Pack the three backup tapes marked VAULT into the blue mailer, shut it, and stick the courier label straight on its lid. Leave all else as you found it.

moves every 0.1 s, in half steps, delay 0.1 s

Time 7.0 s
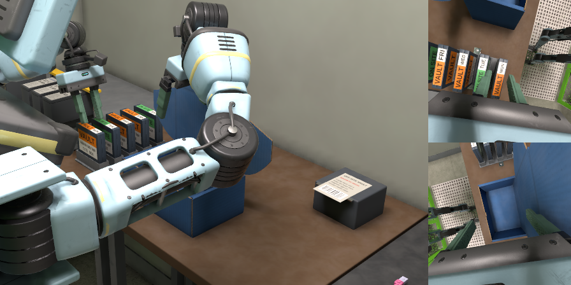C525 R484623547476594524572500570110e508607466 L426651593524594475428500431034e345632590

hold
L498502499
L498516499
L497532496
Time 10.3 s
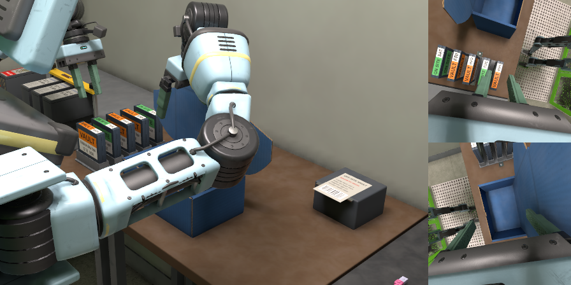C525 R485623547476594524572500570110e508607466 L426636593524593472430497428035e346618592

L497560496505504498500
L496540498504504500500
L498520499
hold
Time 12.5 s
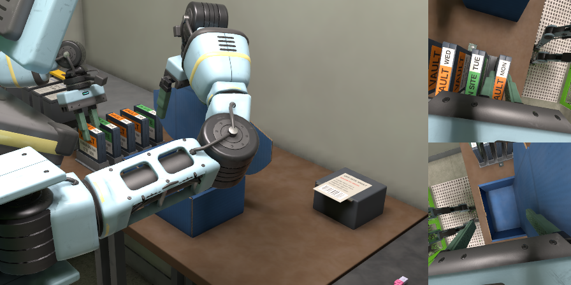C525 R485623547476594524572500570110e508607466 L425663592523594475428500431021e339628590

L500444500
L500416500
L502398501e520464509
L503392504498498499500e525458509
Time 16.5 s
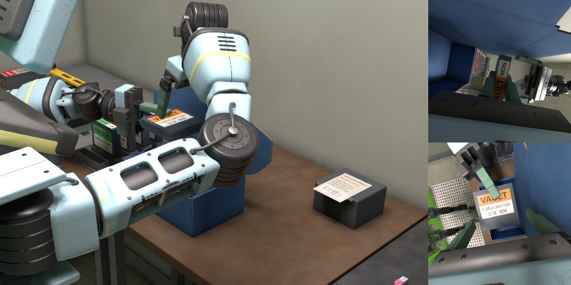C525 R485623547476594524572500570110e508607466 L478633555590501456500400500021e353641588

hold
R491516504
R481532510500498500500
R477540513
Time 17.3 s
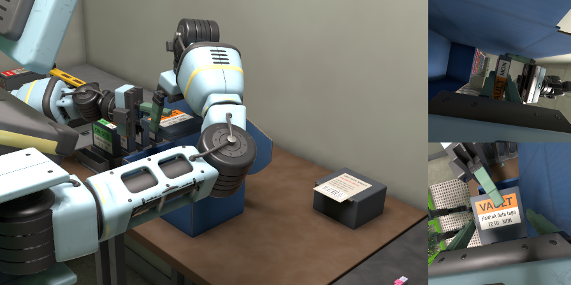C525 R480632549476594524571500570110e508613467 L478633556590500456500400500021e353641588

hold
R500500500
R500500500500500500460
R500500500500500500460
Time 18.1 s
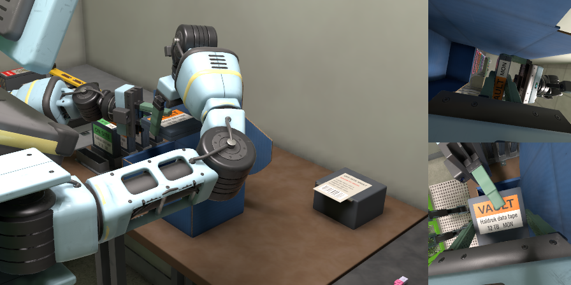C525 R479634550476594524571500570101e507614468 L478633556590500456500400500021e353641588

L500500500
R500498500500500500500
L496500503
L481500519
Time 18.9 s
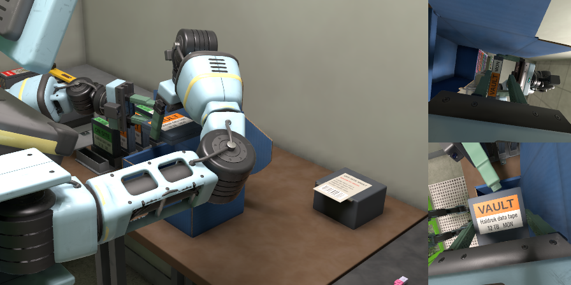C525 R480638550476594524571500571101e508615467 L470633563588503452499400493036e347643587

R511590501 L469502533532522499500
R507596499 L472502532532522499500
R503596499 L472502532531522501500
R500596500 L472502531531522501500
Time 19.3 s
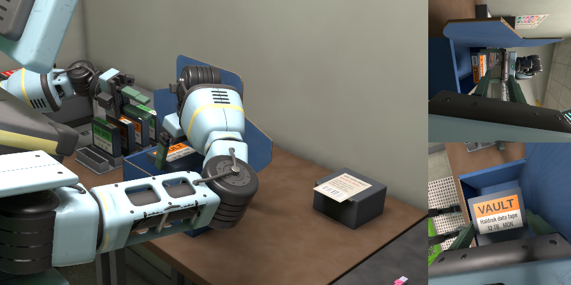C525 R481658550476594524571500571101e509625465 L463634571579515440496405470036e346640588

R502590501 L474502532532522499500
R503574499 L476504533531522501500
R501556498 L476504533531522501500
R501542498 L478506533531522501500
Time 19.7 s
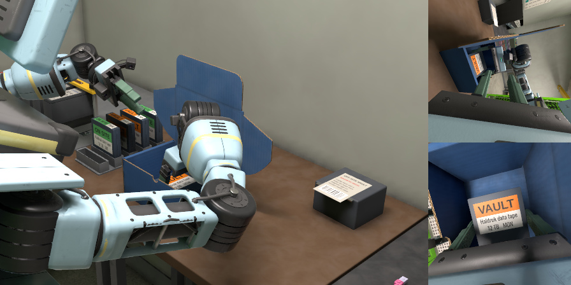C525 R482676551475594524571500570101e508635462 L458634579568531433489414449036e349636589

R500530500500500500510 L478506533530522500500
R500514500 L478506533530522500500
L480508533532522499500
L480508533532522499500
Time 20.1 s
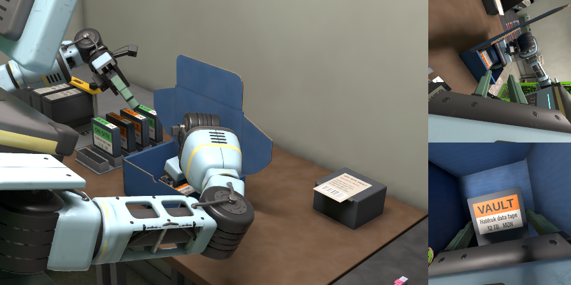C525 R482681551475594524571500570109e507639461 L453636586557546432478428434036e355632591

R498498499 L480508533531522501500
R498480499 L483510532531520501500
R500456500 L483512532531520501500
R500430500 L481512531531522501500
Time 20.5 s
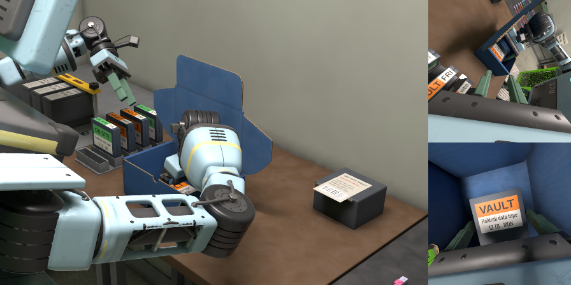C525 R481678550475594524571500570110e507638462 L449638593546562436466446423036e359627592

R497416501 L484512530532522499500
R497408501 L488514527532522499500
R499406497 L487516525531522501500
R501406494 L489516526531522501500
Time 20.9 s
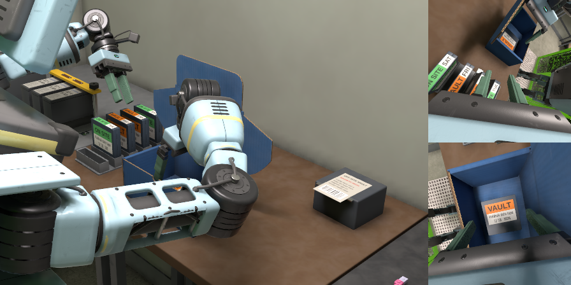C525 R481660550476594524571500571110e509629464 L445641600536576446452465419036e362623592

R500406491 L490518524532520499500
R502406488 L491520520532520499500
R501406485 L491522520531522501500
R500412487 L493526517530522500500
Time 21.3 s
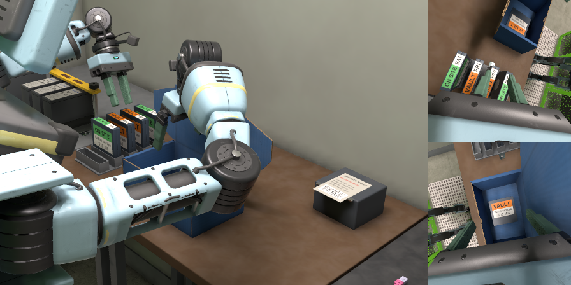C525 R482639548476594524571500571110e509618465 L443645605529587460439484422036e363621592

R501420489 L495528513528520499500
R500438491 L496524512522514501500
R501458494 L496516507515510501500
R502480496 L499508502509506500500
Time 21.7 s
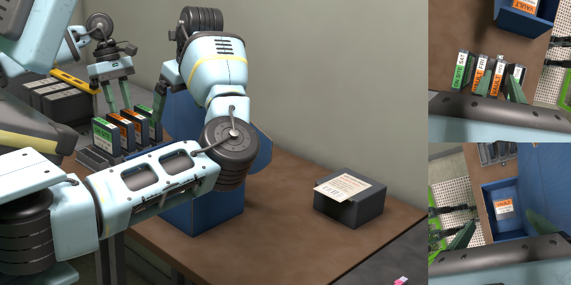C525 R482624546476594524571500571110e509608465 L442650608524593473429498429036e362622592

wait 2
L500500500
L500502500
L500516500
L500532500
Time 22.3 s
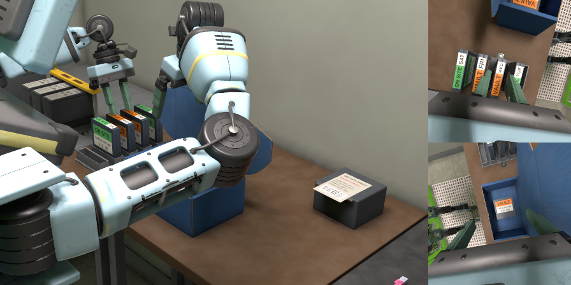C525 R482622545476594524571500571110e509607466 L442651608524594476428500431036e361622592

L500542500
L498544499
L500538500
L499530502
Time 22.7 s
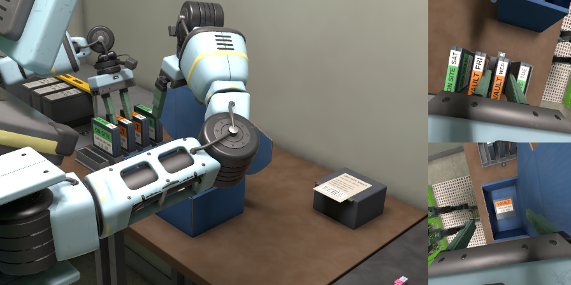C525 R482622545476594524571500571110e509607466 L442659608524594475428500431036e360625592

L499516502
L498506499
hold
L500500500500500500464
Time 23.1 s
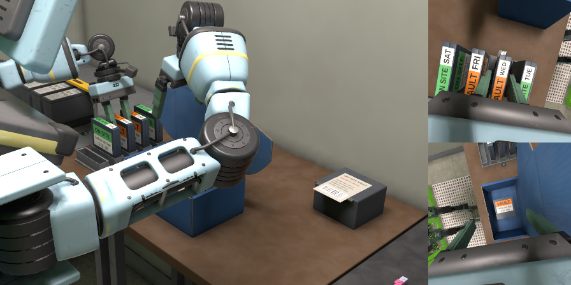C525 R482622545476594524571500571110e509607466 L442663608524594475428500431036e359627592

hold
hold
hold
L500496500
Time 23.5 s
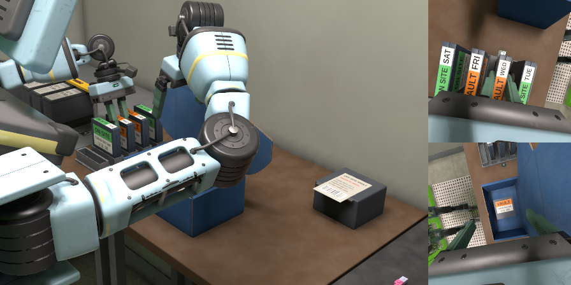C525 R482622545476594524571500571110e509607466 L442663608524594475428500431021e359627592

L500474500
L500444500
L500416500
L498398499498500499500e516454504
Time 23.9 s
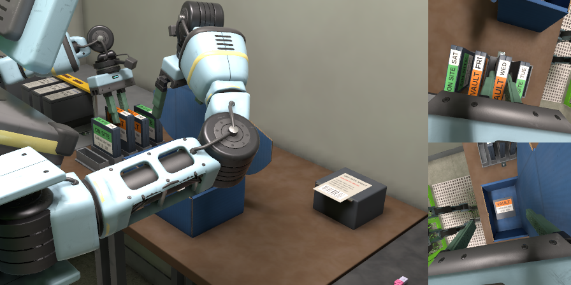C525 R482622545476594524571500571110e509607466 L442655608524594475428500431021e360625592

L497390496496498500500e517448502
L495394493493496501500e520448501
L494408490484490501500e512450499
L495426488477484501500e508460498
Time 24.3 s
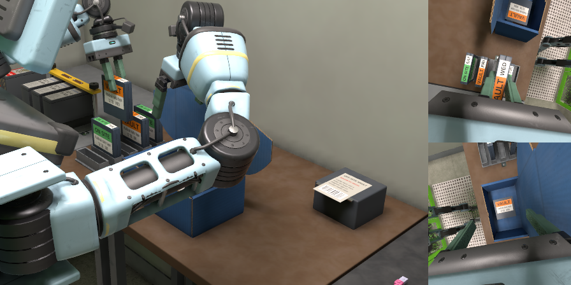C525 R482622545476594524571500571110e509607466 L441632607524593472430497429021e364614593

L497454489472480501500e505482498
L500476487469478499500e496498500
L500492487469478499500e495512502
L503494486470478500500e493516501
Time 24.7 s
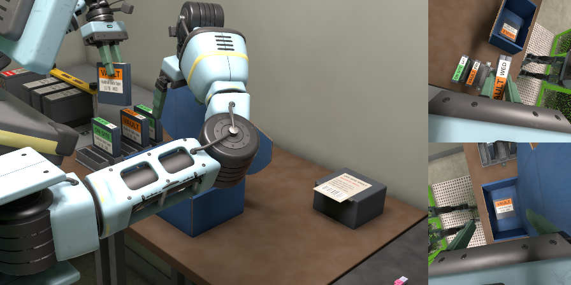C525 R482622545476594524571500571110e509607466 L440624604530585456442480421021e364609592

L508500481469478499500e490518502
L510508481468478501500e488524501
L511508479468478501500e484524501
L512510477470480500500
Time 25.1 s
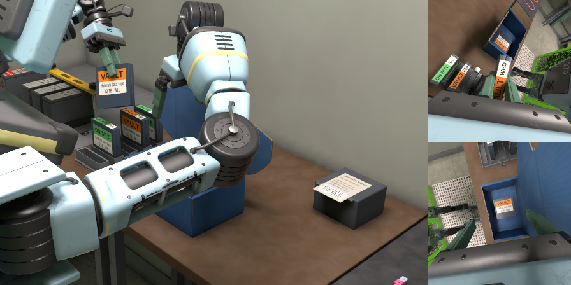C525 R482622545476594524571500571110e509606465 L442624600538573443456461420021e362613593

L516510474470480500500
L519510472469478499500
L521512468468478501500
L522512467468478501500
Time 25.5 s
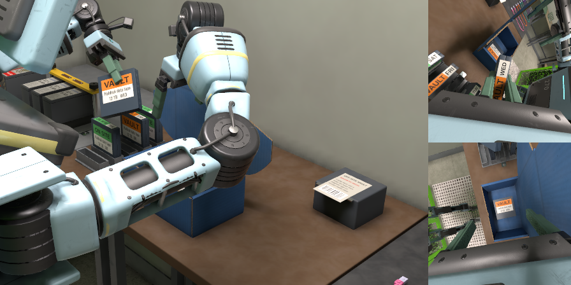C525 R482622545476594524571500571110e509607466 L446627594548559435469442425021e358619593

L525512466469478499500
L529510463469478499500
L532508460469480499500
L533508459469480499500
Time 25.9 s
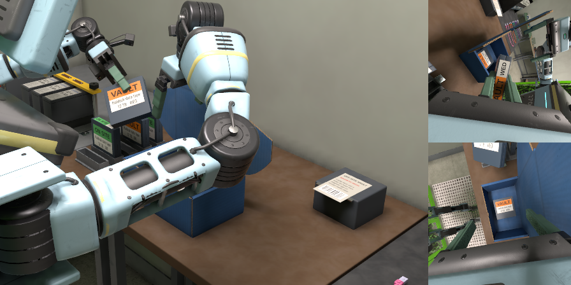C525 R482622545476594524571500571110e509607466 L452629586559543432481425436021e353626592

L535508460470478500500
L536506458470478502500
L538504454468478501500
L540504455469478499500
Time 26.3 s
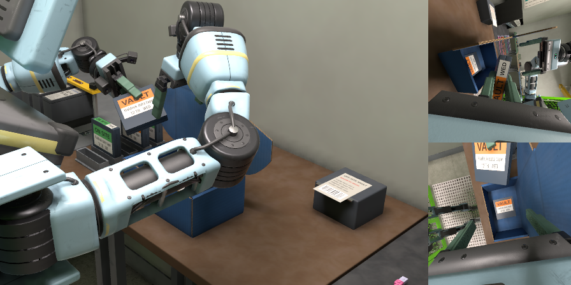C525 R482622545476594524571500571110e509607466 L460631577570528434491412453021e350632591

L540504455469480499500
L540504455469480499500
L538504454469478499500
L538502454470478500500
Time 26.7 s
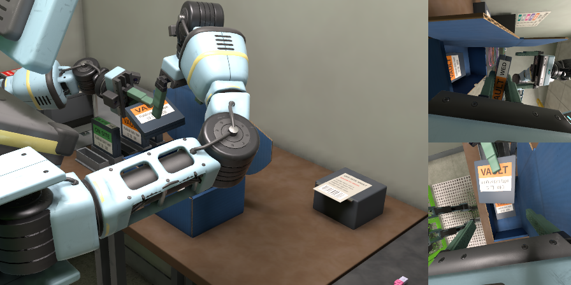C525 R482622545476594524571500571110e509607466 L469632567580513442497404474021e350637589

L536502458470478500500
L534502461473480499500
L525502470478486499500
L517500480484490501500
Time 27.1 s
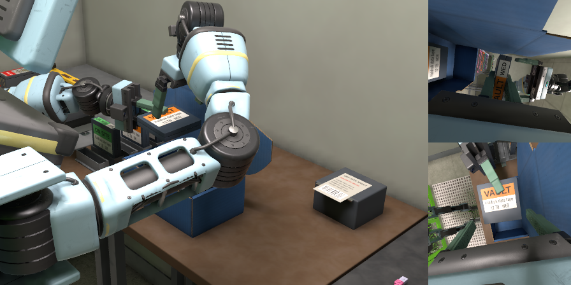C525 R482622545476594524571500571110e509607466 L477633557588502453500400495021e351640588

L508500489491494500500
hold
hold
hold
R496516507
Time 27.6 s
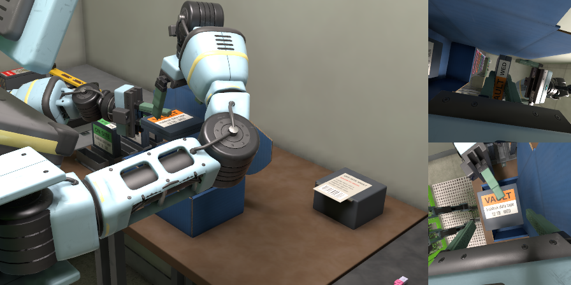C525 R482622545476594524571500571110e509607466 L478633555590500456500400500021e352641588

R492534516
R489544517
R490542515
R492536511
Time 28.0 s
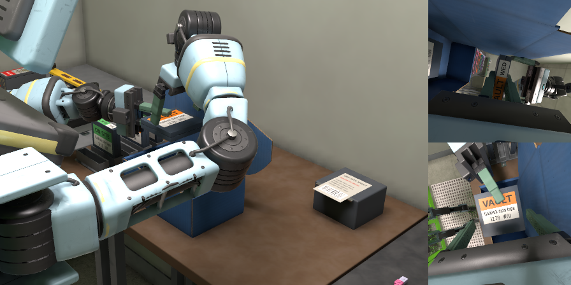C525 R481628548476594524571500571110e508610467 L478633556590500456500400500021e352641588

R494530508
R495518504
hold
hold
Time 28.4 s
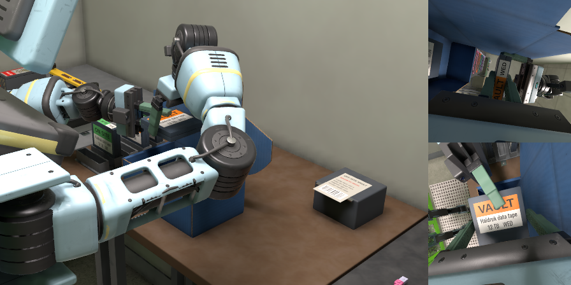C525 R479634550476594524571500571110e508613467 L478633556590500456500400500021e352641588

R500500500500500500460
R500500500500500500460
R500500500500500500460
R500500500500500500490
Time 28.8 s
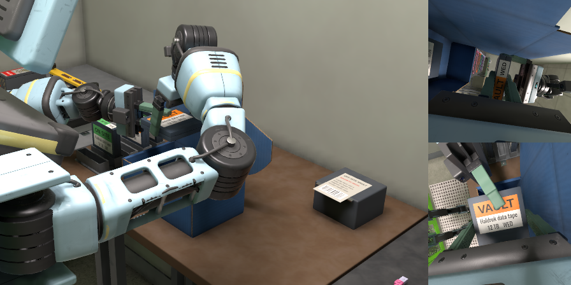C525 R479635550476594524571500571101e508613468 L478633556590500456500400500021e352641588

R500500500500500500490 L500500500500500500515
R500500500500500500490
hold
hold
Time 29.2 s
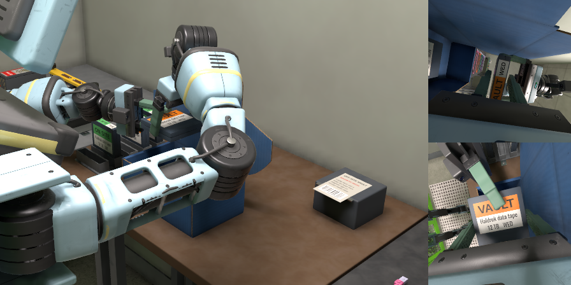C525 R479635550476594524571500571101e507613468 L478633556590500456500400500036e352640588

L496500503
L481500519
R500502500 L465500536503502499500
R504520502 L458502546514510499500
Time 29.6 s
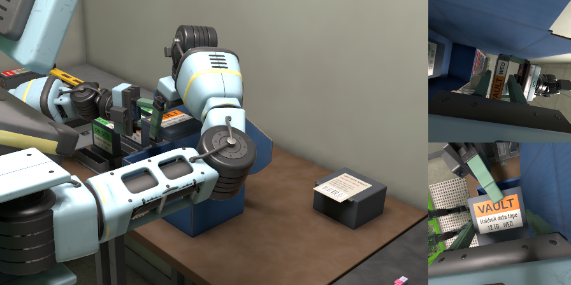C525 R479635550476594524571500571101e507613468 L475633558590500456500400500036e351641588

R508544502 L458502546525518500500
R512566504 L463502539530522500500
R513582505 L470502536531522501500
R510588503 L474502536531522501500
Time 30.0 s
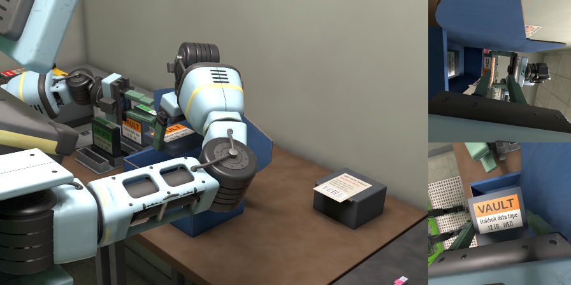C525 R481646551476594524571500571101e508618466 L467633568583509445498402481036e345641587

R504586500 L475502534532522499500
R501584498 L476502533532522499500
R501578498 L477504535530522500500
R500564500 L479504536530522500500
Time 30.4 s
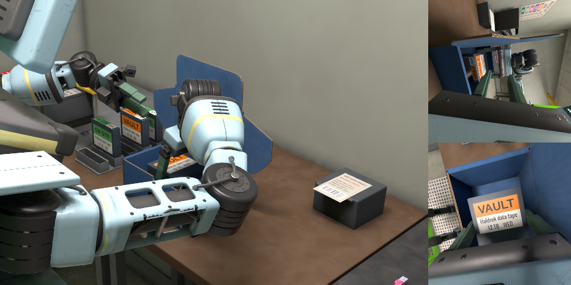C525 R482665551476594524571500571101e509629464 L461634576573523436493409459036e348637589

R502548501 L480504537531522501500
R500534500 L480504537531522501500
R501524498500500500510 L482506538531522501500
R500512500 L483506536531522501500
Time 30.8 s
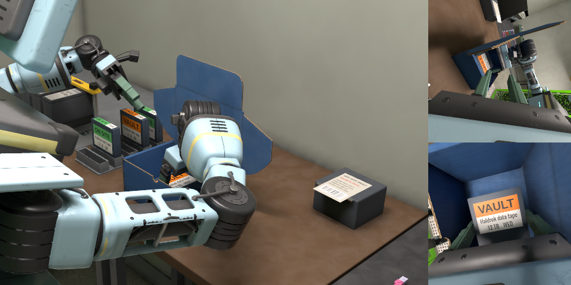C525 R482675551476594524571500571101e508635463 L457635584562538432484421441036e354633590

L485506537532522499500
L485508537532522499500
R500496500 L487510538531520501500
R500474500 L489510537531520501500
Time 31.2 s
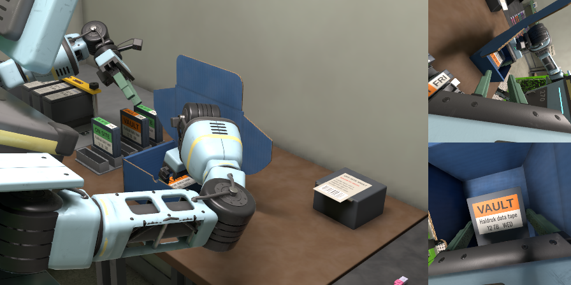C525 R482676551476594524571500571110e508635462 L453637593551554433472437428036e360628591

R500450500 L489510537531522501500
R498424499 L490512536531522501500
R498408499e501460512 L490514536532522499500
R500400496 L491514534532522499500
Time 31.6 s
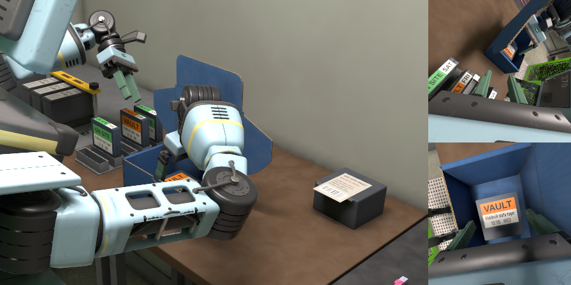C525 R482663551476594524571500571110e508630463 L451639601541569440460455420036e367623592

R500400491 L493516535531522501500
R501400489 L497518532531522501500
R500400487 L498518530532520499500
R501404485 L498520529532520499500
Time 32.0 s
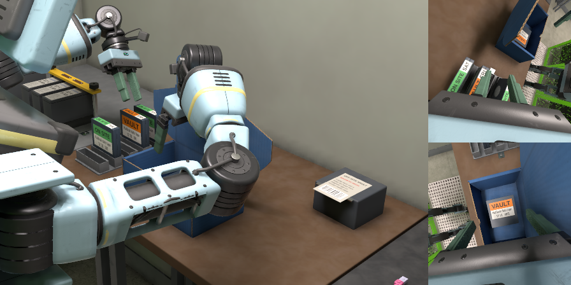C525 R482641549476594524571500571110e509619465 L450643608532582452446474420036e372619591

R500410487 L499522527531522501500
R501430489 L503524524531522501500
R502452492 L504526522530520500500
R500476496 L502522517523514499500
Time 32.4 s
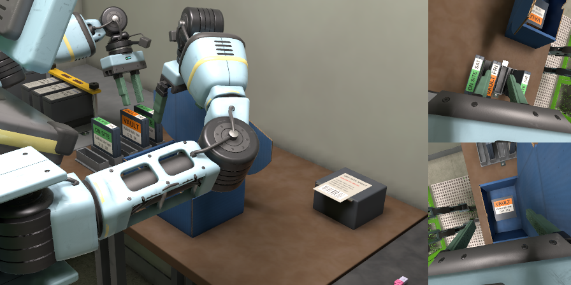C525 R483624546476594524571500571110e509609466 L450648614525591468433493426036e373617591

L502516513516510499500
L502510505
hold
L500500500
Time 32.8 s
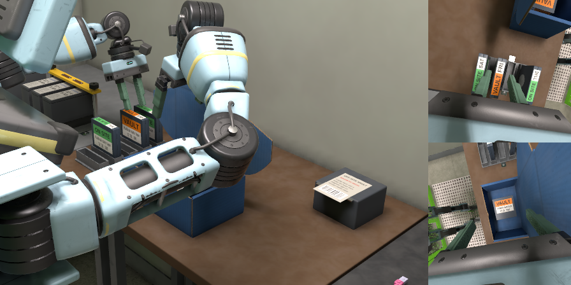C525 R482622546476594524571500571110e508607466 L450651616524594475428500431036e373618591

hold
L500502500
L500516500
L500534500
L498544499500502500500
L498544499
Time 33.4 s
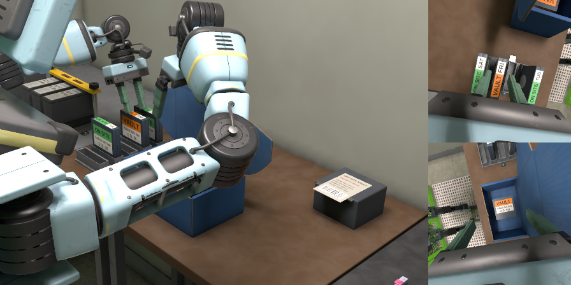C525 R483622546476594524571500571110e508607466 L450654616524594475428500430036e372619591

L500538500
L500530500
L500516500
hold
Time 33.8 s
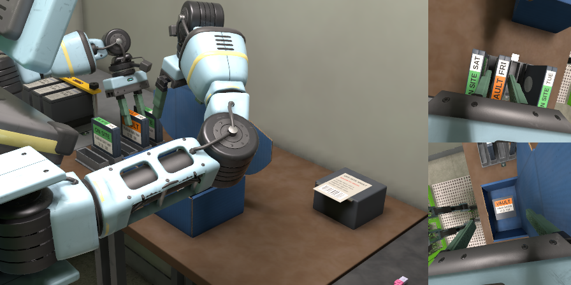C525 R483622546476594524571500571110e508607466 L450663616524594475428500431036e371623591

hold
L500500500500500500464
hold
hold
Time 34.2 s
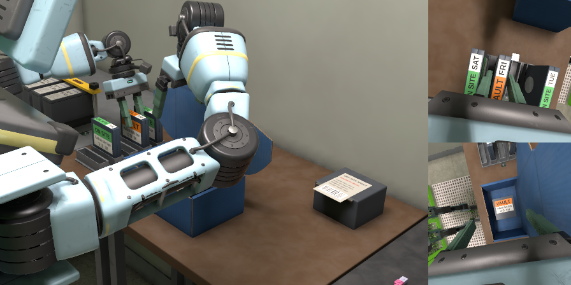C525 R483622546476594524571500571110e508607466 L450663616524594475428500431025e371624591

hold
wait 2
L500486500
L500460500
L501428498
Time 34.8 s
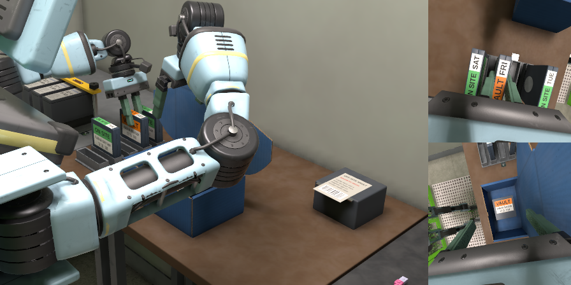C525 R483622546476594524571500571110e508607466 L450661616523594475428500431021e371623591

L499406497
L496394495498498499500
L491390491496496500500
L487400486488492501500
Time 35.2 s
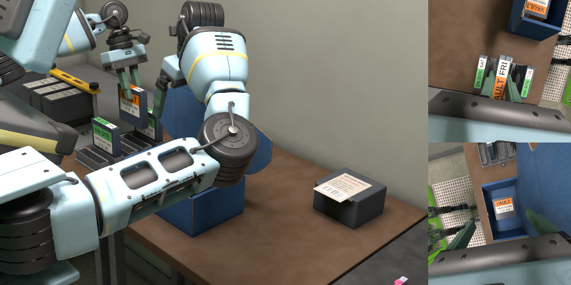C525 R483622546476594524571500571110e508607466 L449641615524594474428499430021e373615591

L485416481479486500500
L486440479473482499500e489470499
L489464478470480500500e486482501
L491484479470478502500e483500502
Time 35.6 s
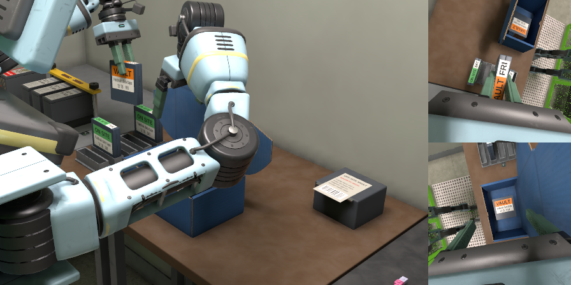C525 R483622546476594524571500571110e508607466 L446625611527589463437487424021e374606591

L495496479468478501500
L499500477469478499500
L500502475469478499500
L502506471469478499500
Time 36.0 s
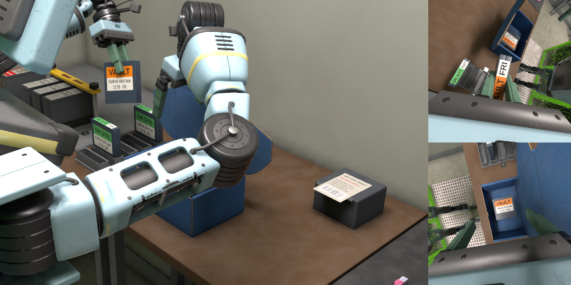C525 R483622546476594524571500571110e508607466 L446624606535578448450468419021e370608592

L504510471469480499500
L508510468468480501500
L511510467470478502500
L514510465470478500500
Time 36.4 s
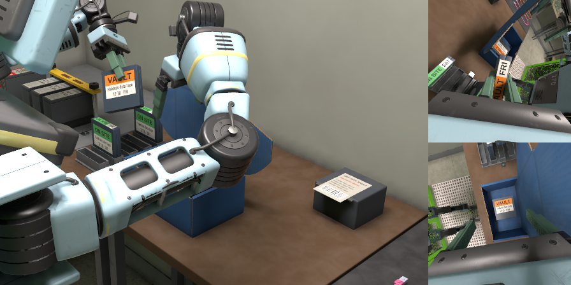C525 R483622546476594524571500571110e508607466 L447626599543565437464449422021e364615593

L518512462469478499500
L521512461469478499500
L523510460469480499500
L524510459468480501500
